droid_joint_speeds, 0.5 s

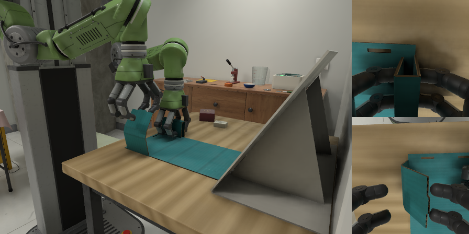R joints -26 -5 34 82 124 143 53, 439 -22 98, 0 1 -100, -10 99 1, 49, tips 18 -34 131, 18 31 131, -18 32 131, -18 -33 131. L joints -10 -9 19 89 140 120 65, 422 135 1, 1 -2 -100, -12 99 -2, 14, tips 18 12 127, 18 -18 127, -18 -18 127, -18 11 129. Torso joints 783. Base. Camera 891 -385 262, -64 72 -27, 75 66 1

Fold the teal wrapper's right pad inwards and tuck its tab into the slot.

[0.60, -0.17, 0.09, 0.14, 0.33, 0.07, -0.51, 0.62, 0.000, 0.003, 0.000, 0.000, 0.000, 0.000, 0.000, 0.000, 0.000, 0.000, 0.000, 0.000, 0.00, 0.00, 0.00, 0.00, 0.00, 0.00, 0.00, 1.00, 0.000, 0.000, 0.000, 0.000, 0.000, 0.000, 0.000, 0.000, 0.000, 0.000, 0.000, 0.000, 0.000, 0.000, 0.000, 0.000]
